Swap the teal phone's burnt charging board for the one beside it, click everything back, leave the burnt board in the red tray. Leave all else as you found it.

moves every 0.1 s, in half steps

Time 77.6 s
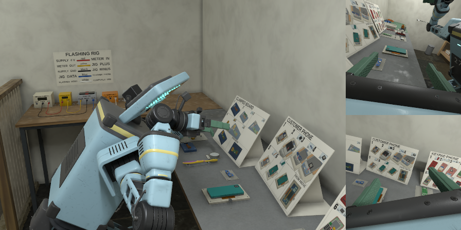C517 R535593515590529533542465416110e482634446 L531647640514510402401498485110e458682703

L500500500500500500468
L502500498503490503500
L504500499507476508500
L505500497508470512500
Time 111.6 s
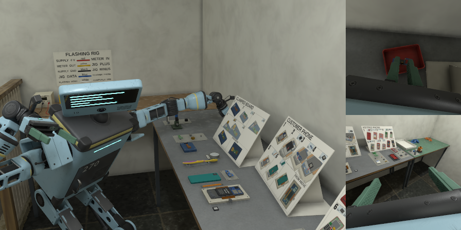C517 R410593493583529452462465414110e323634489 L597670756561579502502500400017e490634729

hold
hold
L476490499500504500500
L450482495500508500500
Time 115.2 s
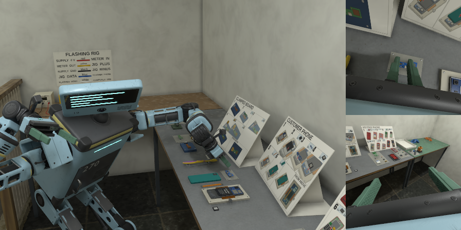C517 R410593493582529452462465414110e323634489 L560674607560579513520500402017e519628679

L506528471
L502522492
L500512500
L500504502
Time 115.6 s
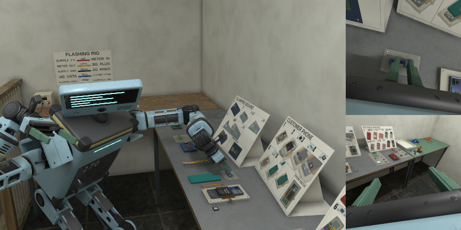C517 R410593493583529452462465414110e323634489 L561678605560579512520500402017e520630675

hold
hold
L502508502
L502514502
L502516502
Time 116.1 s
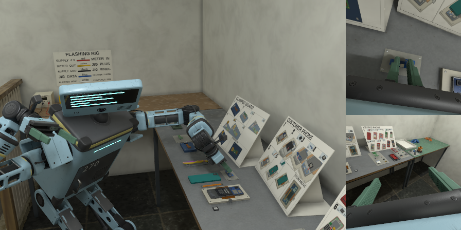C517 R410593493583529452462465414110e323634489 L561679605560579512519500402017e520631676

L502512500
L500508500
hold
hold
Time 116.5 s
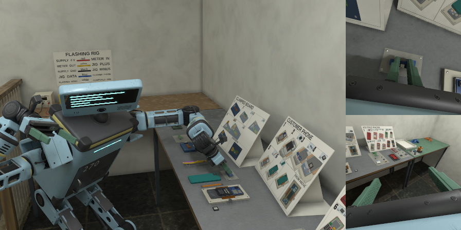C517 R410593493583529452462465414110e323634489 L561681605561579512520500402017e520631676

L500504500500500502483
hold
hold
hold
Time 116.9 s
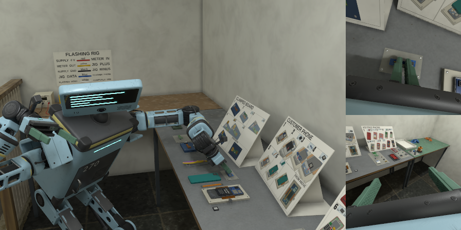C517 R410593493583529452462465414110e323634489 L561681605560579512520500402007e520631676

hold
hold
L500490500e500490502
L498476498e499480494
L488468479
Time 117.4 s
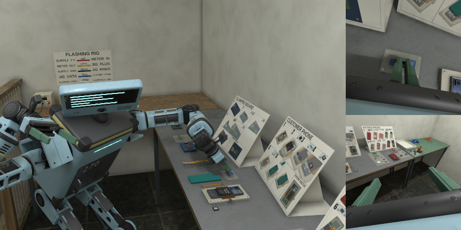C517 R410592493583529452462465414110e323634489 L561677605560579512520500402007e520629675

L477474456
L467486436
L459492424
L456498419
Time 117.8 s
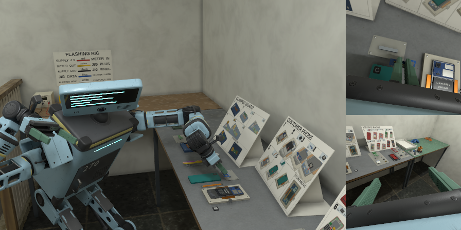C517 R410593493582529452462465414110e323634489 L553674590560579512520500402007e520628663

L454500417
L454500419e489494418
L456500417
L456500419
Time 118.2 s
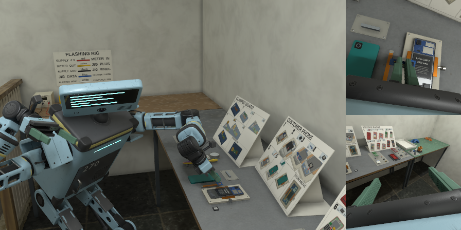C517 R410593493582529452462465414110e323634489 L543674572560579512520500402007e518627644

L455500421
L463504433
L472508447
L485514472
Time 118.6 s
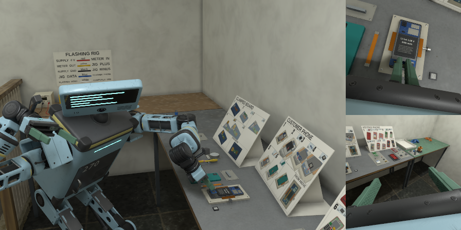C517 R410593493582529452462465414110e323634489 L535676558560579512520500402007e512628629

L495516493
L502512500
hold
hold
hold
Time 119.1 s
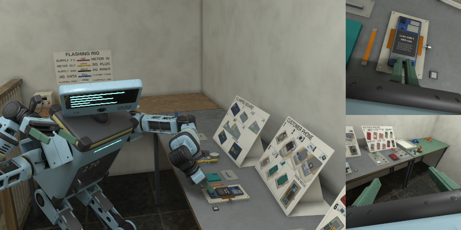C517 R410593493583529452462465414110e323634489 L535678558560579512520500402007e512630628

L500504502
L500506500500498500500
L500508500
L498508500
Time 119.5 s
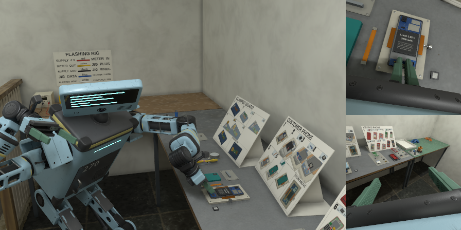C517 R410593493583529452462465414110e323634489 L535679558560579512520500402007e512630628

L500508500
L500506500
hold
hold
L500506500500500500510
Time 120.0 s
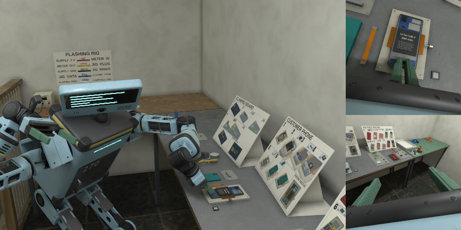C517 R410593493583529452462465414110e323634489 L535680558560579512520500402007e512631628

hold
hold
hold
L500498498
L500488498
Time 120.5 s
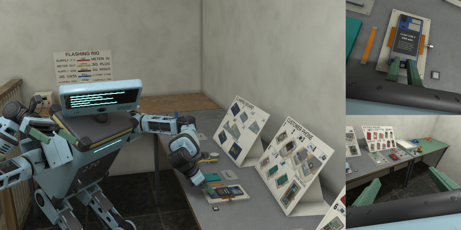C517 R410593493583529452462465414110e323634489 L535679558560579513520500402017e512631628

L503478486500500500514
L506474464
L507482440
L509492418500502500500
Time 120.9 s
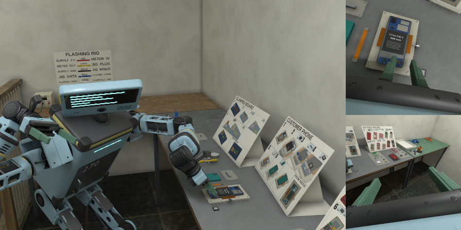C517 R410593493582529452462465414110e323634489 L536675548560579513521500402031e508629621

L510506416
L509522430
L506528454
L502526480
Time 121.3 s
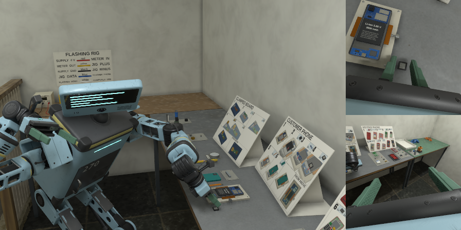C517 R410593493582529452462465414110e323634489 L538679535560579513520500402031e496632606

L501518496
hold
hold
hold
L500508498
